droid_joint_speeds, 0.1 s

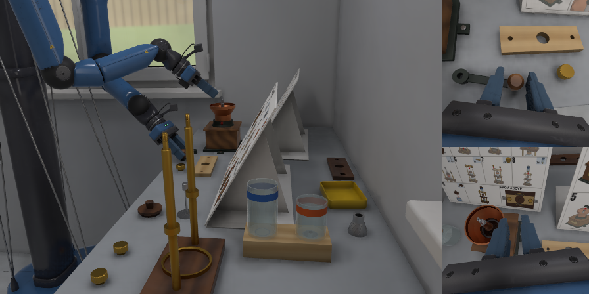R joints -43 6 99 -24 -62 -149, 529 94 218, 73 19 -66, 26 -97 1, 22. L joints -42 -10 83 -35 -38 -129, 435 7 27, 69 -14 -71, -20 -98 0, 38. Torso joints 771. Base. Camera 765 -1145 397, -16 94 -28, 99 16 -3

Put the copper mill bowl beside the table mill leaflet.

[-0.10, 0.13, -0.12, 0.03, 0.00, -0.05, 0.77, 0.00, 0.00, 0.00, 0.00, 0.00, 0.00, 0.60, 0.000, 0.000, 0.000, 0.00]
